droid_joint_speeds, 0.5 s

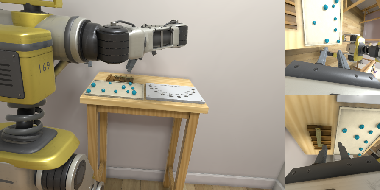R joints 96 40 -99 73 -63 79 -83, 525 -185 79, -9 36 -93, -92 -38 -6, 36. L joints 87 15 -86 65 -53 97 -37, 429 1 107, -55 -36 -75, -82 11 55, 31. Torso joints 372. Base. Camera -505 -369 358, 92 9 -38, 13 -99 9

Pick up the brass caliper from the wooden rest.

[-0.14, -0.18, 0.03, -0.42, 0.10, -0.12, 0.23, 0.77, -0.05, 0.07, -0.05, 0.03, 0.21, -0.32, 0.58, 0.82, -0.003, 0.000, 0.000, 0.000]
